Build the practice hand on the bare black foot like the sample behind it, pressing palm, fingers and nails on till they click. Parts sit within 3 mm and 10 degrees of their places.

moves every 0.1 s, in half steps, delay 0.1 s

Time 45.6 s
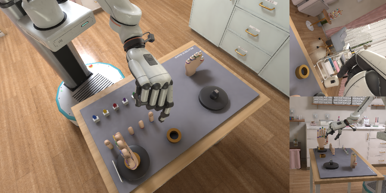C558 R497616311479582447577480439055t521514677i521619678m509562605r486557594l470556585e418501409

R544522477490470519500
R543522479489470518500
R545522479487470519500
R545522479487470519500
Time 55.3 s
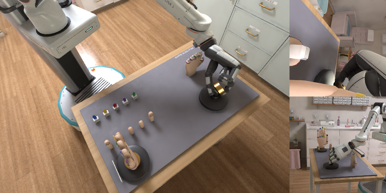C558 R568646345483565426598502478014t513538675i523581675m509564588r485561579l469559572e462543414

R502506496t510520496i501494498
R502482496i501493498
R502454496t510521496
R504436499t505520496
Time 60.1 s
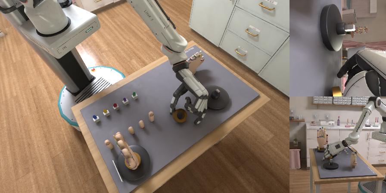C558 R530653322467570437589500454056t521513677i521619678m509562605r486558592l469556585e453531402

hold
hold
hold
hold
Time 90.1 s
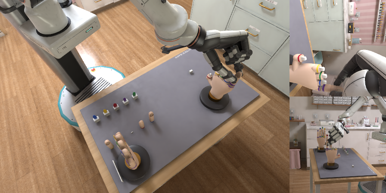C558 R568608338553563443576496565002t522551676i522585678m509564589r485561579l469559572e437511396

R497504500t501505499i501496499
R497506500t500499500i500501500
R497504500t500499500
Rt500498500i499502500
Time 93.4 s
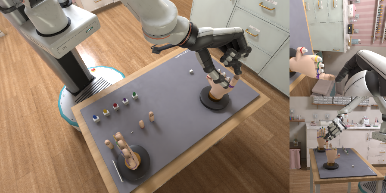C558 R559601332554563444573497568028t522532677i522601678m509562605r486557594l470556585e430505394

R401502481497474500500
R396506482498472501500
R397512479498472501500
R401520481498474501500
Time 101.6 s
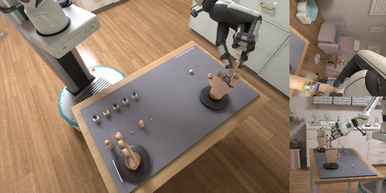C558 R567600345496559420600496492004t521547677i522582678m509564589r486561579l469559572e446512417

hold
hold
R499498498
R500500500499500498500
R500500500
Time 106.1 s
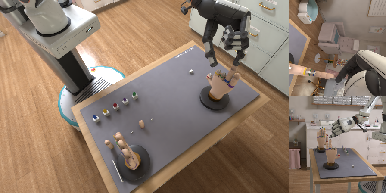C558 R555595343498559420600498496028t521532676i521600678m509562605r486557594l469555585e437502416

R416490462510474515500
R402488455512472516500
R397488452512470514500
R394490452512470511500
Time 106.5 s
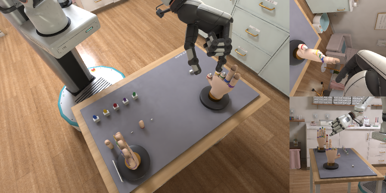C558 R536593334508564424598509518028t521532676i521600678m509562606r486557594l469555585e420491412

R394490452512472508500
R391496452511474506500
R387500453511474506500
R391504454511474504500
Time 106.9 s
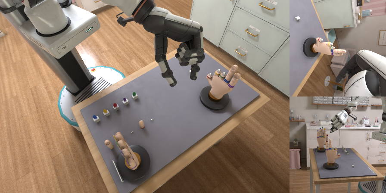C558 R515591324521570431591512540028t521532676i521600678m509562606r486557594l469555585e406485408

R393508453511476504500
R396518450511476504500
R397528452513474502500
R398534453513474499500
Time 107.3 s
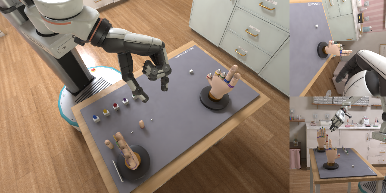C558 R495594315532574441582510556028t521532676i521600678m509562605r486557594l469555585e400485404

R400536452511474498500
R398538451510472496500
R398538451508470493500
R400538452506470492500
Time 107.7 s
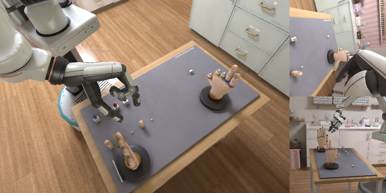C558 R472602304548576456566502575028t521532676i521600678m509562606r486557594l469555585e394492385

R401538454505468490500
R408540456501468489500
R420542461498468489500
R444548472499466490500
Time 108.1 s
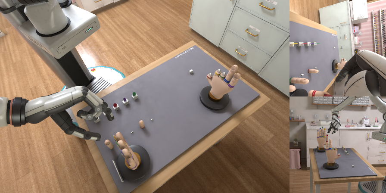C558 R453611295564571471545496589028t521532676i521600678m509562606r486557594l469555585e388506367

R467556484498466491500
R486562491496466493500
R495564494493466492500
R499562496493468492500
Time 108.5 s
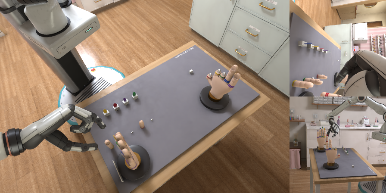C558 R449623293574566488519496598028t521532676i521600678m509562606r486557594l469555585e388524354

R499558498495474494500
R500546500495484497500
R501530502496492498500
R500512503
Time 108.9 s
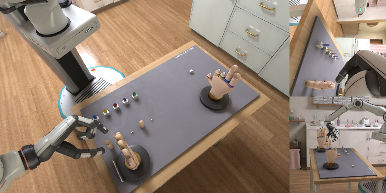C558 R449633293578563497505499600028t521532676i521600678m509562606r486557594l469555585e389537349

hold
hold
hold
hold
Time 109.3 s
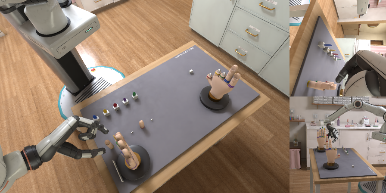C558 R449634293578563497505499600028t521532676i521600678m509562606r486557594l469555585e389537349

hold
R503498503
hold
R501498504
hold
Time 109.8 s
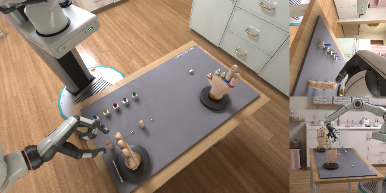C558 R450634293578563497505499600028t521532676i521600678m509562606r486557594l469555585e390537349

hold
R500516506t500503500i500498500
R498534507500500503500t500505500i500496500
R500540506
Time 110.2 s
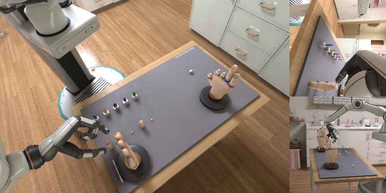C558 R449638294577564497505499600025t521534676i522599678m509562605r486557594l469555585e390539349

R500534503t500504500i500496500
R500524503t500504500i500496500
R498514501i500496500
Rt500504500i500496500
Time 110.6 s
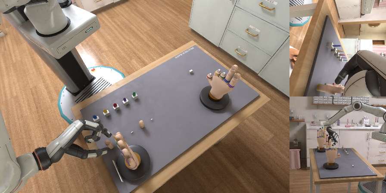C558 R450644294577564497505499600019t521539677i522595678m509562605r486557594l469555585e390542347

Rt500504500i500496500
R500498503t500504500i500496500
Rt500504500i500495500
Rt500504500i500495500
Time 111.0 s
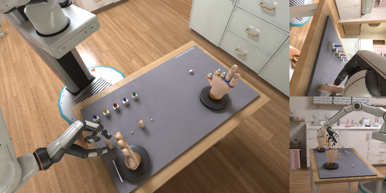C558 R449645294577564497505499600011t522544677i522590678m509562605r486557594l469555585e390543347

Rt500504500i500495500
Rt500504500i500495500
Rt500504500i501495500
Rt500503499i500496499
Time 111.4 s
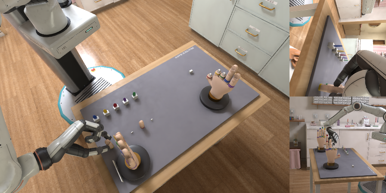C558 R450644294577564497505499600005t521547677i522585679m509562605r486557594l469555585e390543347

Rt501510497i502490496m500500496r500500497l501501497
R500496503t501517495i502484494m500499495r500500496l501501496
R500486503t502518494i503483494m500500495r500500496
R500472503t502519494m500500495r500500496l501501496
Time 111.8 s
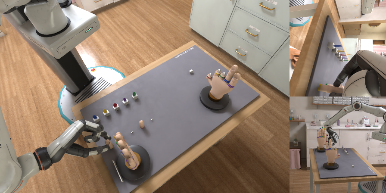C558 R450643294577564497505499600003t521548676i522583678m509562601r486557590l470556581e390542348

R498454501500504500500i503483494m500500495r500500496
R500440503503510500500m500500496r500500496l501501497
R501434504505518503500m500500496r500501496l500501497
R504438507505524506500m500500496r500501496l500501497
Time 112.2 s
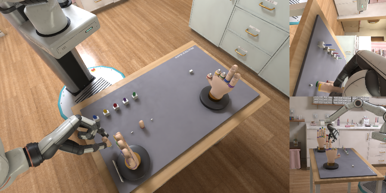C558 R449632294576565492513497599003t522549676i523584678m509562596r486557585l470557577e389531351

R511442512507530508500
R518448521508532509500m500500496r499501497l500501497
R536460535509532511500
R555468548509532511500m500501497r499502498l500501498
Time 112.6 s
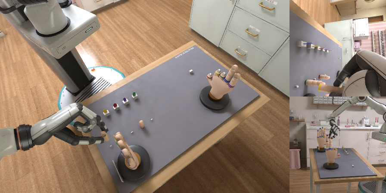C558 R454622297567571478537494593003t522549676i523584678m509562591r486558581l469559574e389514361

R566474557506530513500
R574474563506530516500
R578474568503530516500m500501499r500502498l500500499
R580474571499528514500
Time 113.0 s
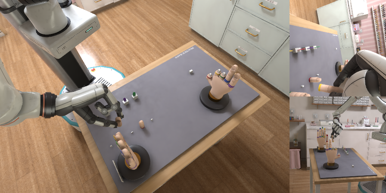C558 R469617310551579467559495580004t522549676i523584678m509563589r486560580l469559573e396499377

R580474571496526514500
R584474572495524512500
R583476571492522509500
R585476570490522506500
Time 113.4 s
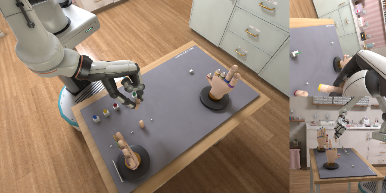C558 R484613322537582457573504569004t522549676i523584678m509564589r486561579l469559572e400491390

R586474565488522505500
R589474560487522503500
R596476549486522502500
R599478541486522499500
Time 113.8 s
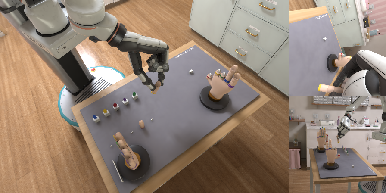C558 R506608336522579442585514551004t522549676i523584678m509564589r486561579l469559572e406486407

R604478537486524496500
R604476534486524493500
R606474533486526491500
R606470530487528488500
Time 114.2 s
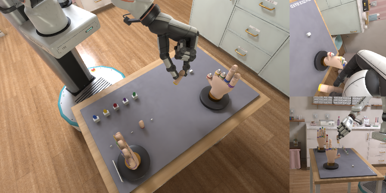C558 R527604343512572432594514532004t522549676i523584678m509564589r486561579l469559572e416489412

R606468530487528488500
R606468530487528485500
R599474531490528482500
R590478527491528481500
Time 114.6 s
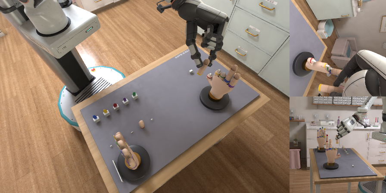C558 R548599350501567426599507508004t522549676i523584678m509564589r486561579l469559572e430496417

R577488521491524481500
R560500517491518484500
R536510508495510488500
R517514504498504494500
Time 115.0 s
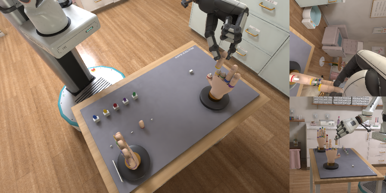C558 R560598354496564423600497493004t522549676i523584678m509564589r486561579l469559572e439503420

R506508500497500497500
hold
hold
hold
